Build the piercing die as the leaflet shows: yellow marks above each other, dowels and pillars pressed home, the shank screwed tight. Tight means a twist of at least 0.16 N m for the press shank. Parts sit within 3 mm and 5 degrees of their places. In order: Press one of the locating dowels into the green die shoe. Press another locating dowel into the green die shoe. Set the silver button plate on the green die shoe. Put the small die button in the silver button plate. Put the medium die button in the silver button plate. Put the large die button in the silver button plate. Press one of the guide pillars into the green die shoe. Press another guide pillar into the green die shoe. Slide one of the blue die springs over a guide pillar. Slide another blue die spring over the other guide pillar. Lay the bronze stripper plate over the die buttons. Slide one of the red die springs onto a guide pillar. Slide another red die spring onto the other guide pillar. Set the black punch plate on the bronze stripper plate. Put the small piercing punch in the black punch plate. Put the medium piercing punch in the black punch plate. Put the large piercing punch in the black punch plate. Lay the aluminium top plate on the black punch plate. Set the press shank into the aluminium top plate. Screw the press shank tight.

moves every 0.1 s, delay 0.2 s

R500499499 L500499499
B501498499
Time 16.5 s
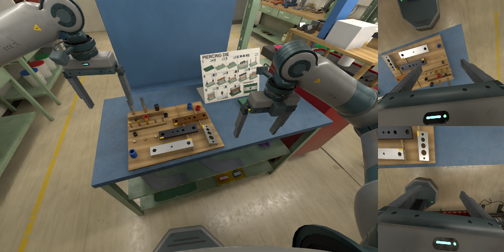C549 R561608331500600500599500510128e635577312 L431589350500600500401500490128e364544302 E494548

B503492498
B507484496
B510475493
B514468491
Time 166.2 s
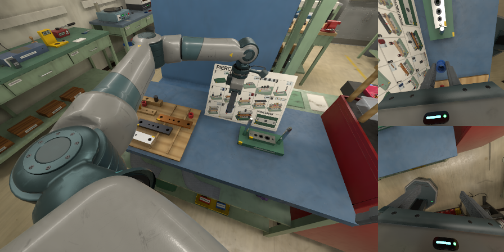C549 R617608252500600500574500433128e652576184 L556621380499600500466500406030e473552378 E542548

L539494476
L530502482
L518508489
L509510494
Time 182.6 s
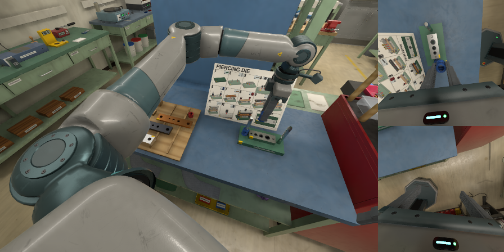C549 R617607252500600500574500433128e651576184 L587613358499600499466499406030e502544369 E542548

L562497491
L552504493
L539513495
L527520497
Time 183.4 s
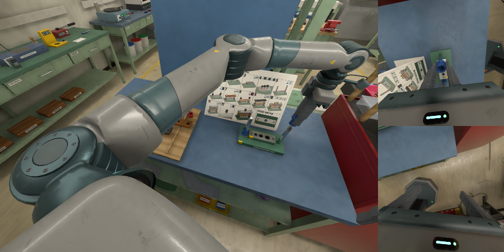C549 R616607252500600500574500433128e651576184 L615618354500600500466500406030e529548352 E542548

hold
hold
hold
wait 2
L496499501
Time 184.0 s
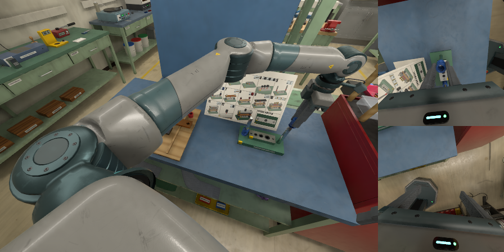C549 R617607252500600500574500433128e651576184 L615619354500600500466500406030e529549352 E542548

hold
hold
hold
hold
hold
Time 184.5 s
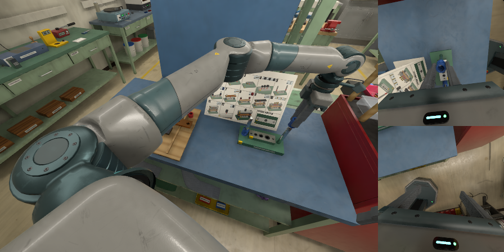C549 R617607252500600500574500433128e651576184 L615619355500600500466500406030e529549352 E542548

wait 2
L498502500
L498506500
L498510500
L498512500
L498518500
L498526500
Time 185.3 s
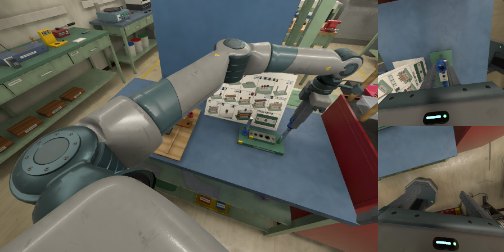C549 R617607252500600500574500433128e651576184 L615622355500600500466500406030e529551352 E542548

L498535500
L498542500
L498547500
L498548500
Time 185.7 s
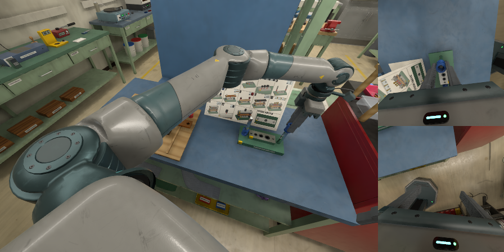C549 R617607252500600500574500433128e651576184 L615632355500600500466500406030e529556352 E542548

L498546500
L498541500
L498532500
L498522500501500500500
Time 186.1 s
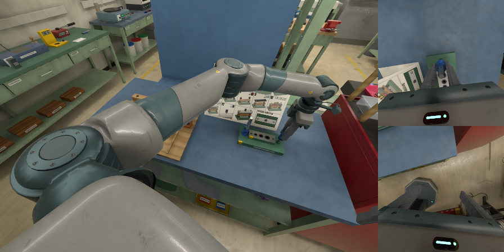C549 R617607252500600500574500433128e651576184 L615646355500600500466500406030e530565351 E542548

hold
hold
hold
hold
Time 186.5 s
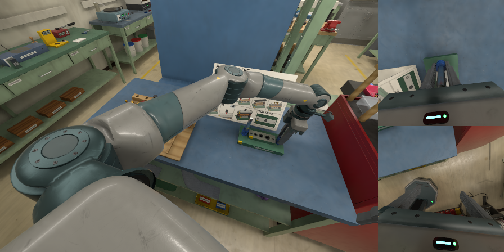C549 R616607252500600500574500433128e651576184 L615652355500600500466500406030e530568350 E542548

L498500500500500500536
hold
hold
L499499499
hold
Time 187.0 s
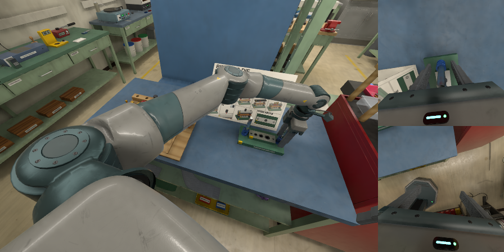C549 R617607252500600500574500433128e651576184 L614652355500600500466500406066e530568350 E542548

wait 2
L498492500
L498484500
L498470500
L497459500
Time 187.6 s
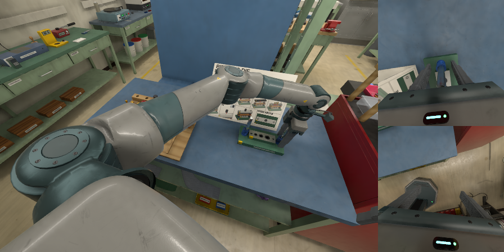C549 R617607252500600500574500433128e651576184 L615651355500600500466500406066e530567350 E542548

L493451501
L487449503
L479450505e484469516
L472454507
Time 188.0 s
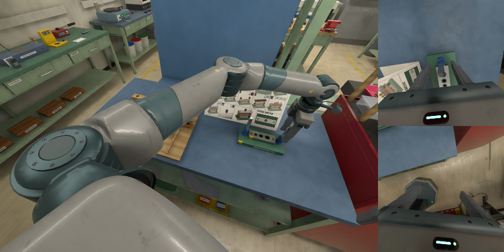C549 R616607252500600500574500433128e651576184 L613638355500600501466501406066e528560353 E542548

L465460509
L458467511
L449473513
L441478516
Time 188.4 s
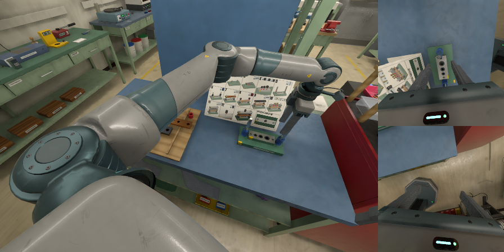C549 R617608252500600500574500433128e651577184 L604626358500600501466501406066e518552361 E542548

L432485518
L427490519
L424496520
L424501520
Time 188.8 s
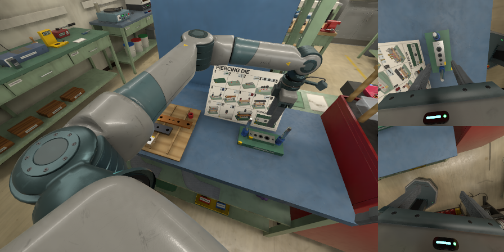C549 R617608252500600500574500433128e651577184 L586621363501600501466501406066e500548371 E542548

L424506520
L424509520e429505515
L424512520e429505511
L424513520e429506507
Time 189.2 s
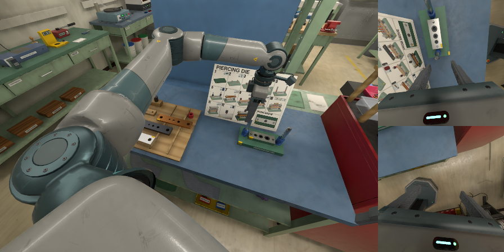C549 R617608252500600500574500433128e651577183 L563622370501600501466501406066e478549377 E542548

L425513519e431506503
L426513520
L426512520
L426513520
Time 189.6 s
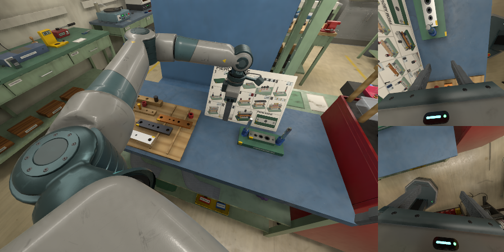C549 R617608252500600500574500433128e652576183 L541626376501600501466501406066e455550379 E542548

L426513519
L426513519
L426513519
L426513519500499501500e438505480
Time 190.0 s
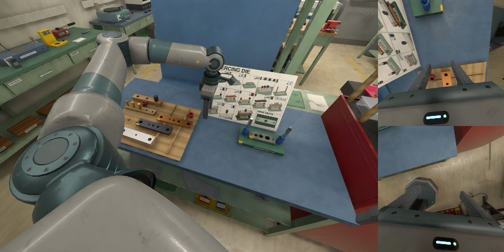C549 R617608252500600500574500433128e652576184 L518630383501600500466500406066e433553376 E542548

L428513518e442504478
L431513518e447503477
L439515516e455505478
L448517513e463504481
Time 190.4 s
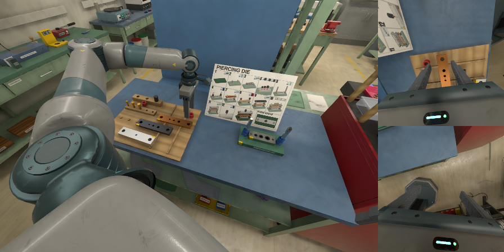C549 R617608252500600500574500433128e652577184 L496634389500600500466500406066e414555369 E542548

L461521510
L471524507
L482523504
L490518501
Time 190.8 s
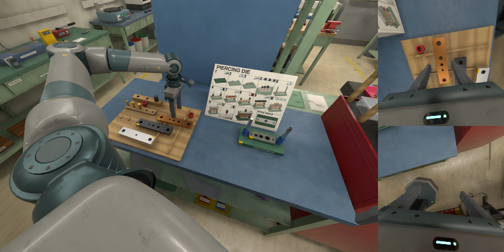C549 R617608252500600500574500433128e652577184 L481642393500600500466500406066e404556364 E542548

L496510500
hold
hold
hold
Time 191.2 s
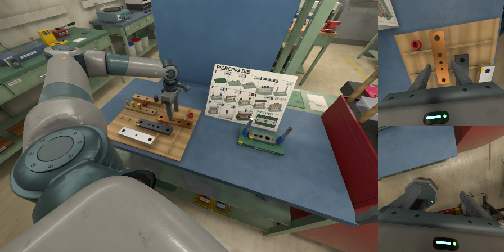C549 R617608252500600500574500433128e652577184 L480645394500600500466500406066e403557363 E542548

hold
hold
L501499498
L502499498
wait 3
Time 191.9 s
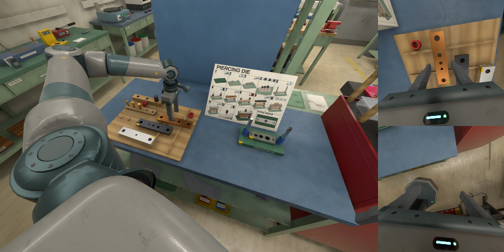C549 R617608252500600500574500433128e652577184 L480646394500600500466500406066e403557364 E542548

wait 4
L500503499
L500508499
L500516500
L500522500
L499525500
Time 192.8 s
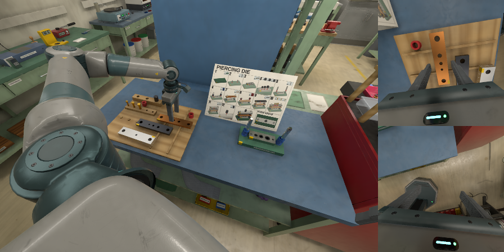C549 R617608252500600500574500433128e652577184 L480647394500600500466500406066e404558364 E542548

L499525499
L499520499
L500514498
L500508499
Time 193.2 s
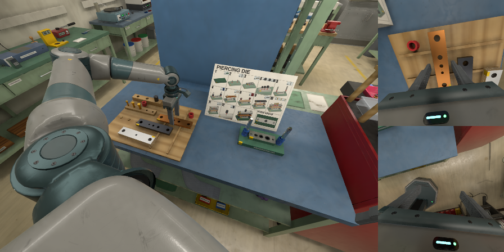C549 R617608252500600500574500433128e652577184 L480655394499600500466500406066e405560365 E542548

hold
hold
L500499499
hold
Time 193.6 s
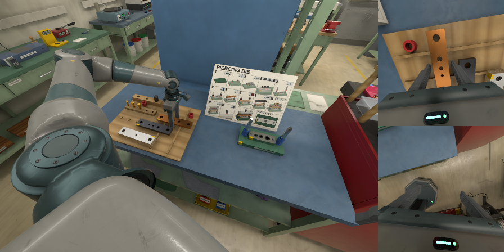C549 R617608252500600500574500433128e652577184 L480658394500600500466500406066e406561365 E542548

hold
L500498499500500499460
L500499499500500499460
L500499499500500500460
L500499499500500500490
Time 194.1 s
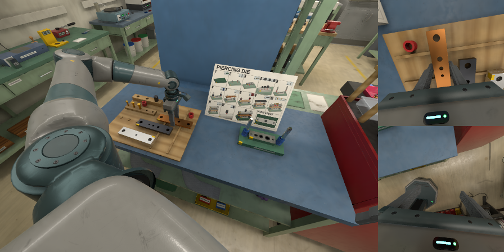C549 R617608252500600500574500433128e652577184 L480658394500600500466500406050e405561365 E542548

L500499499500500500490
L500499499500500500490
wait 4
L500492499
L500484499
L504470498
L510457496
L519449493
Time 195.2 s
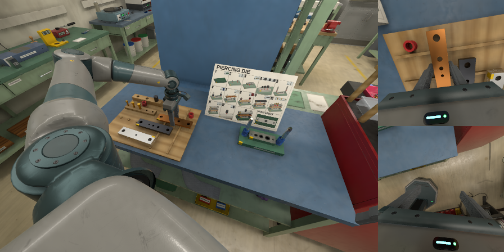C549 R617608252500600500574500433128e652576183 L480655393500600500466500406050e405560364 E542548

L528449490e516486510
L540453488
L550457486
L560462483
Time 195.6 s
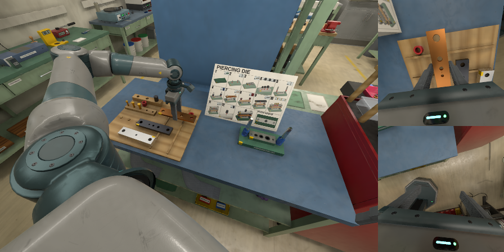C549 R617608252500600500574500433128e652577184 L488641392500600500467500406050e408557366 E542548

L566466481
L571471479
L572475478e567489521
L574477478e569488518
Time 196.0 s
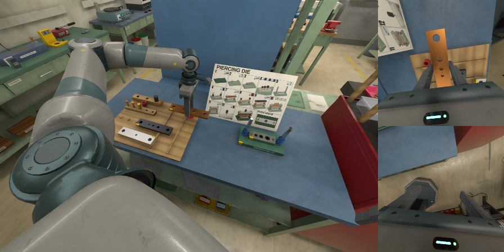C549 R617608252500600500574500433128e652577183 L506631386500600500467500406050e423554373 E542548

L574478478e573489515
L574478478e572489511
L574478478e575489507
L573479478e576489503
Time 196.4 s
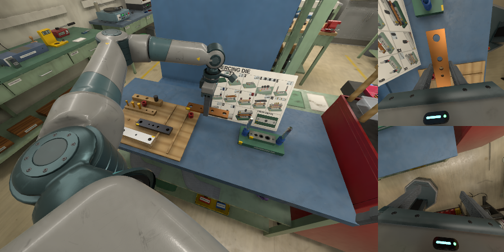C549 R617608252500600500574500433128e652576183 L529625380499600500467500406050e444550378 E542548

L573478478e576490499
L573478479501501499500e576490495
L573479478e575491491
L574479478e574493487
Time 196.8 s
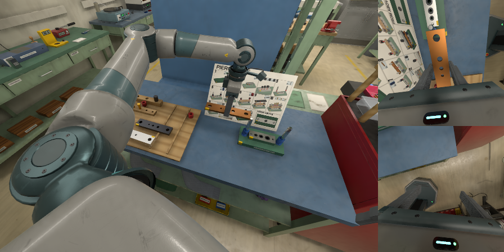C549 R617608252500600500574500433128e651576183 L552620374499600500467500406050e467547378 E542548

L573480478e574493483
L571484479e573493479
L567490480
L559498483
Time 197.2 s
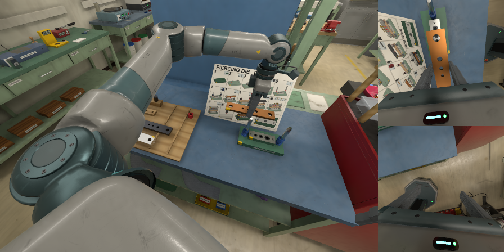C549 R617608252500600500574500433128e651576183 L574615367500600500466500406050e489545374 E542548

L549506486
L536517489
L524524493
L512524496
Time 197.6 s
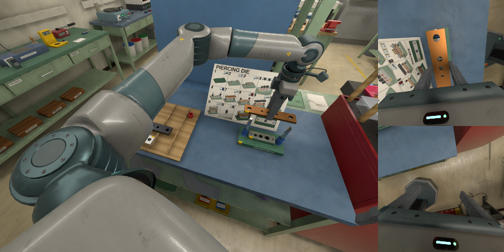C549 R616608252500600500574500433128e651576184 L591616362500600500466500406050e506546367 E542548

L505518499
L500510499
hold
hold
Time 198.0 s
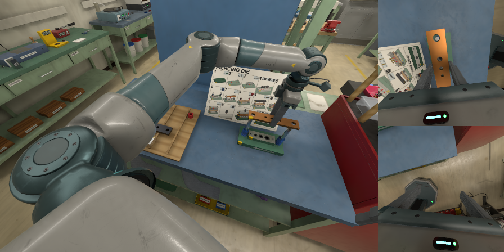C549 R616608252500600500574500433128e651576183 L595624361500600500466500406050e509550366 E542548

hold
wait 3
L497496501
hold
hold
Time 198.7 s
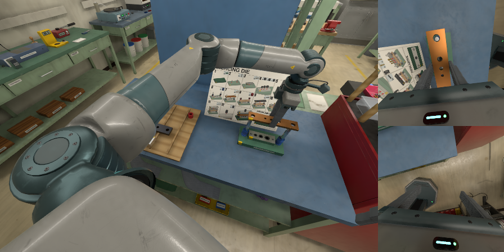C549 R617608252500600500574500433128e651576183 L595625361500600500466500406050e509550366 E542548

hold
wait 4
L498500499
L498504499
L498508499
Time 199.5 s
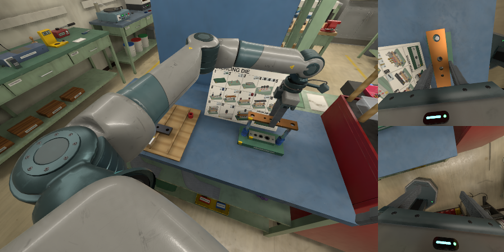C549 R617608252500600500574500433128e651576183 L595624362500600500466500406050e509550366 E542548

L498510499
L498514499
L498518499
L498527499
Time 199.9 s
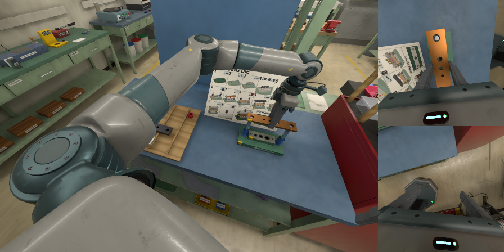C549 R617608252500600500574500433128e651576183 L595628362500600500466500406050e509553366 E542548

L499535499
L498539499
L498537500
L498528500
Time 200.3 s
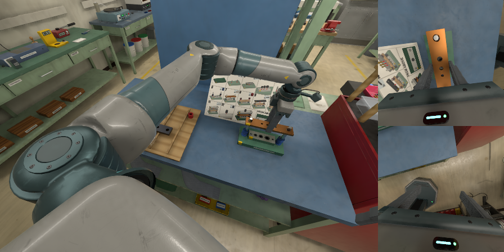C549 R617608252500600500574500433128e651576183 L595637361500600500466500406050e510559365 E542548

L498518500
hold
L498502499
hold
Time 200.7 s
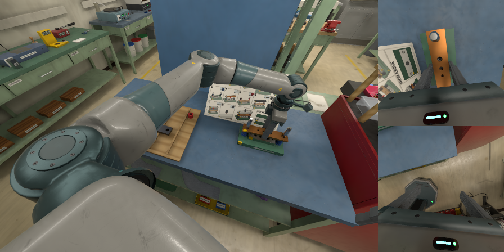C549 R616608252500600500574500433128e651576183 L595647362500600500466500406050e510563365 E542548

hold
hold
L498500500500500500514
L498500500500500500511
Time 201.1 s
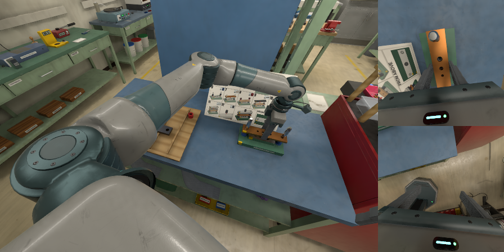C549 R617608252500600500574500433128e651576183 L595648362500600500466501406050e510564365 E542548

hold
hold
L499500500
hold
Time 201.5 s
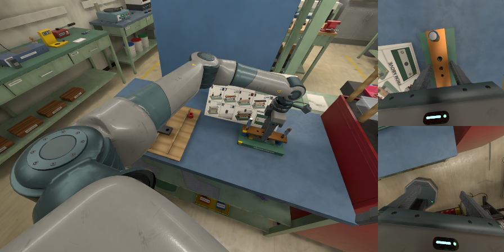C549 R617608252500600500574500433128e651577184 L595648362500600501466501406061e511564365 E542548

hold
L498492499
L498483499
L497469500
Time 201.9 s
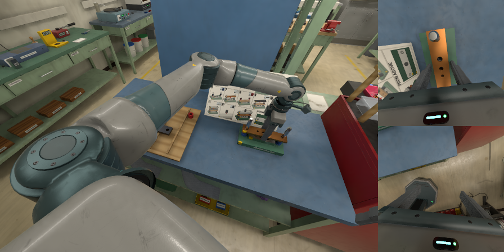C549 R617608252500600500574500433128e651576184 L595648362500600500466500406061e511564365 E542548

L495458502
L491451504
L485449506
L477452510
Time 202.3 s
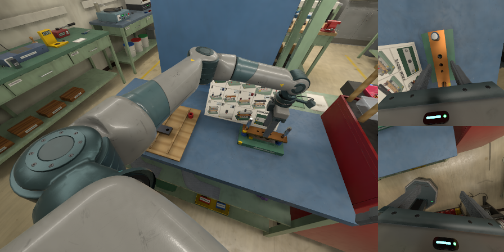C549 R617608252500600500574500433128e651576184 L594637362500600501466501406061e509558366 E542548

L468457514
L458465519e461480516
L449472523e455482517
L440482527
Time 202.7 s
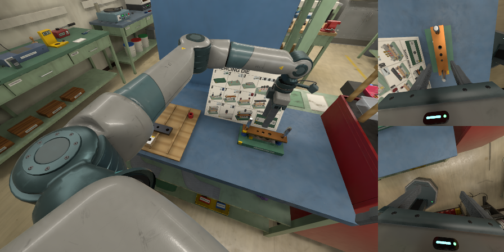C549 R617608252500600500574500433128e651577184 L584623367500600501466501406061e500550371 E542548

L434491530
L430500532
L428506533
L428512532
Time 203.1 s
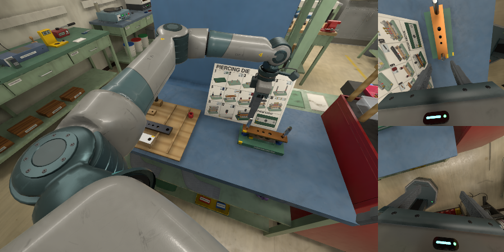C549 R617608252500600500574500433128e651576184 L565619376501600501466501406061e482546376 E542548

L428516532
L429518532e436509503
L430520532
L430520532
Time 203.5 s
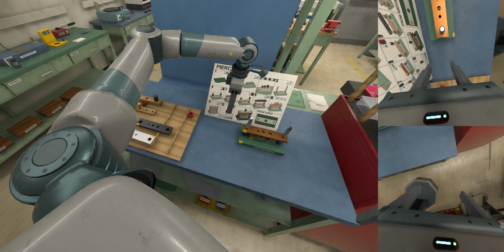C549 R617608252500600500574500433128e652576184 L546623385501600501466501406061e460550379 E542548

L430521531
L431520531
L434519530
L440521526
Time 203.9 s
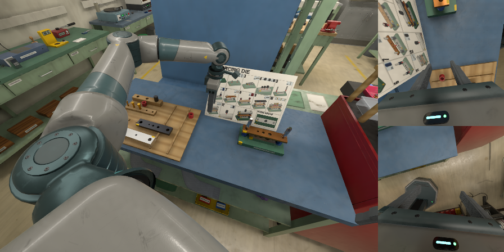C549 R617608252500600500574500433128e652577183 L525631396500600500466501406061e441553378 E542548

L448522523
L460525517e477506494
L471527512e487508496
L482524507e494508498
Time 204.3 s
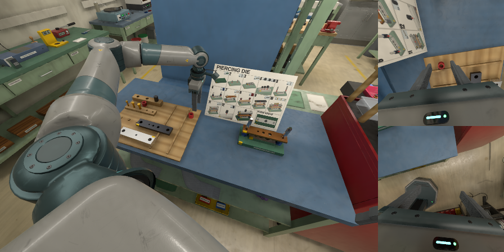C549 R617608252500600500574500433128e652577184 L508638404500600500466500406061e429556375 E542548

L491519503e500506500
L496512501e501506500
Le503501501
hold
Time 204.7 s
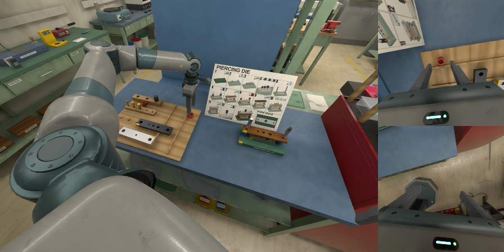C549 R617608252500600500574500433128e652577184 L504645406500600500466500406061e426558374 E542548

hold
hold
hold
hold
hold
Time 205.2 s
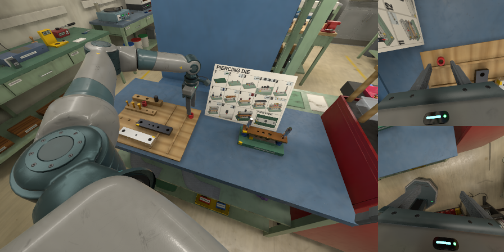C549 R617608252500600500574500433128e652577184 L504646406500600500466500406061e426558374 E542548

L501499498
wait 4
L500498499
hold
hold
L500503499500500500483
L500508499
